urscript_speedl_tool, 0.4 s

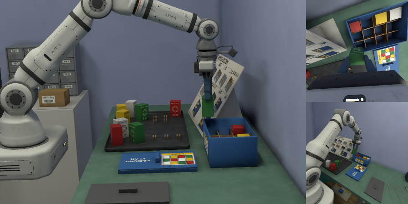R 177 333 1582, 0 100 0, -20 0 -98, 44. Base. Camera 520, -1 22 98, 100 4 0

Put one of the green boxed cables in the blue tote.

speedl(in_tool([0.193, 0.106, 0.003, 0.01, -0.01, -0.32]), a=5)
rq_move(176)
set_base([0.000, 0.000, 0.000])
